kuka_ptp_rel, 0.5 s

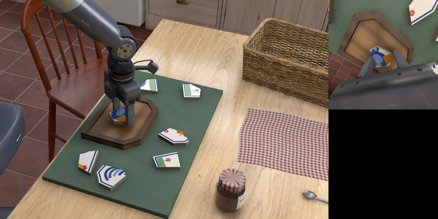R joints -33 42 96 1 41 -13, 414 236 59, 0 1 -100, 72 -69 -1, 58. Torso joints 479. Base. Camera 681 -682 849, -13 77 -63, 98 19 3

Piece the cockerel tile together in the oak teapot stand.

PTP_REL {A1 -0.06, A2 0.45, A3 0.02, A4 0.01, A5 -0.46, A6 0.05}
GRIP(50.4)
